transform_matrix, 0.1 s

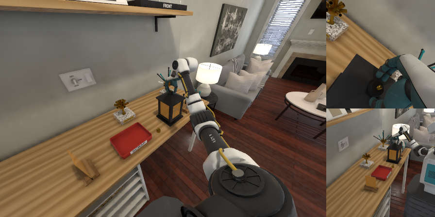R 565 -509 245, 1 0 -100, 99 12 0, 42, tips 15 19 124, 24 75 125, 6 76 125, -10 40 66, -22 39 59. Base. Head -37 38. Camera 65 -58 625, 62 -47 -62, -61 -80 0
matrix: -0.124 0.992 0.005 0.565 0.992 0.124 -0.004 -0.509 -0.004 0.005 -1.000 0.245; gripper: 0.042; thumb: 0.015 0.019 0.124; index: 0.024 0.075 0.125; middle: 0.006 0.076 0.125; ring: -0.010 0.040 0.066; little: -0.022 0.039 0.059
base: 0.000 0.000 0.000
head: -0.650 0.664

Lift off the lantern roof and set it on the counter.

matrix: -0.124 0.992 0.005 0.565 0.992 0.124 -0.003 -0.508 -0.004 0.005 -1.000 0.238; index: 0.024 0.075 0.126; middle: 0.006 0.075 0.125; little: -0.021 0.039 0.060
